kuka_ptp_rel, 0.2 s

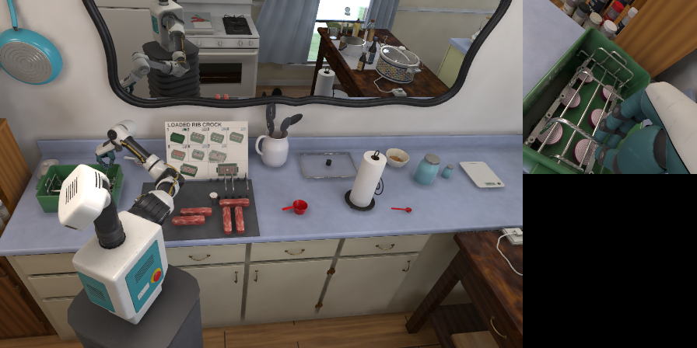R joints 31 55 85 74 -85 -30, 503 -491 190, 3 2 -100, 86 50 4, 1, tips 15 37 124, 24 54 126, 6 53 126, -10 41 60, -22 41 54. Torso joints 446. Base. Camera -565 419 1312, 25 -70 -66, -92 -39 7

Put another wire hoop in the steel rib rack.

PTP_REL {A1 -1.95, A2 -2.30, A3 -1.42, A4 -2.48, A5 2.32, A6 -1.35}
GRIP(0.0)
